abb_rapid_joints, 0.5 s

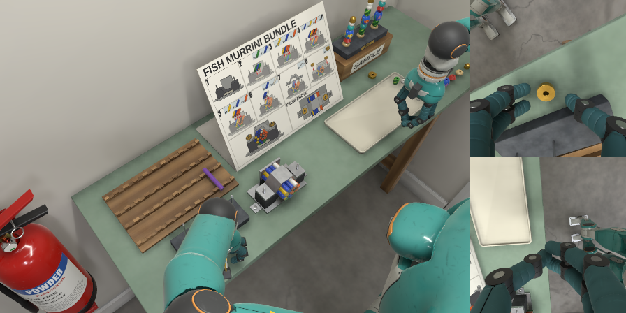R joints 75 90 -52 133 104 -91 -110, 320 -280 174, 0 0 -100, -99 14 0, 0, tips 0 -3 145, 12 5 146, -12 5 146. L joints 113 66 -125 110 -79 47 109, 439 245 33, 5 -4 -100, 59 80 0, 41, tips 0 30 145, 12 -29 147, -12 -29 146. Torso joints 481. Base. Camera 176 468 933, 40 -41 -82, -72 -70 0
T_ROB_R: MoveAbsJ [75.1,90.1,-52.2,133.0,103.9,-91.0,-109.6], vmax, fine, tool0;
T_ROB_R: g_MoveTo 0.0;
T_ROB_R: Set_thumb [0.0,-3.5,144.6];
T_ROB_R: Set_index [11.5,4.9,146.1];
T_ROB_R: Set_middle [-11.5,4.8,146.5];
T_ROB_L: MoveAbsJ [112.8,65.6,-124.7,109.6,-79.1,46.6,109.1], vmax, fine, tool0;
T_ROB_L: g_MoveTo 41.4;
T_ROB_L: Set_thumb [0.0,29.7,145.5];
T_ROB_L: Set_index [11.5,-28.8,146.7];
T_ROB_L: Set_middle [-11.5,-28.9,146.2];
Set_torso [480.8];
Set_base [0.0,0.0,0.0];

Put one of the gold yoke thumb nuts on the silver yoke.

T_ROB_R: Set_thumb [0.0,-1.4,144.3];
T_ROB_R: Set_index [11.5,3.5,145.1];
T_ROB_R: Set_middle [-11.5,3.4,146.0];
T_ROB_L: MoveAbsJ [111.3,64.7,-125.0,109.1,-80.5,45.2,110.0], vmax, fine, tool0;
T_ROB_L: g_MoveTo 41.6;
T_ROB_L: Set_thumb [0.0,29.6,145.5];
T_ROB_L: Set_index [11.5,-28.8,146.0];
T_ROB_L: Set_middle [-11.5,-29.8,146.4];
